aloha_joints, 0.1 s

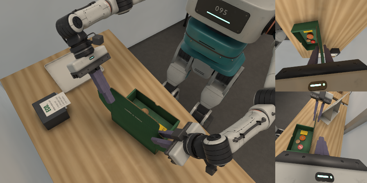R joints 87 20 -54 41 99 -89 -71, 658 -100 306, 12 67 -73, 99 -1 15, 0. L joints 77 16 -47 43 88 -94 -68, 625 90 212, -3 -61 -79, 100 -1 -3, 22. Torso joints 362. Base. Camera 903 188 947, -43 -31 -85, -64 77 4
[1.338, 0.288, -0.815, 0.750, 1.537, -1.638, -1.179, 0.17, 1.521, 0.347, -0.949, 0.720, 1.723, -1.545, -1.242, 0.00, 0.362, 0.000, 0.000, 0.000]

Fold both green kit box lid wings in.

[1.290, 0.264, -0.837, 0.769, 1.529, -1.576, -1.172, 0.17, 1.497, 0.354, -0.948, 0.755, 1.718, -1.526, -1.230, 0.00, 0.363, 0.000, 0.000, 0.000]
